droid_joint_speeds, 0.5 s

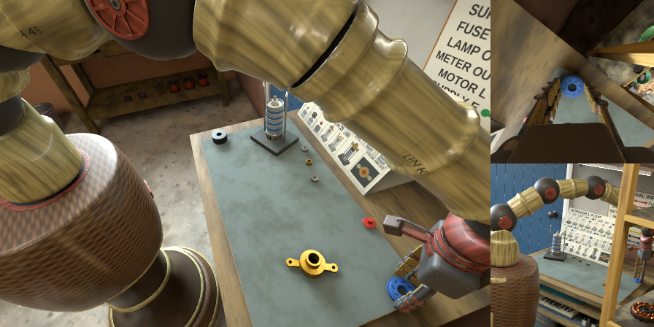R joints 51 56 18 52 0 54 19, 522 -606 37, 1 0 -100, -94 -34 -1, 52. Torso joints 299. Base. Camera 218 -561 555, 36 59 -72, 81 -58 -8

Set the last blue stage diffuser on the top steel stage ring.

[-0.03, -0.17, 0.02, 0.12, 0.00, 0.03, -0.01, 0.64, 0.000, 0.000, 0.000, 0.000]
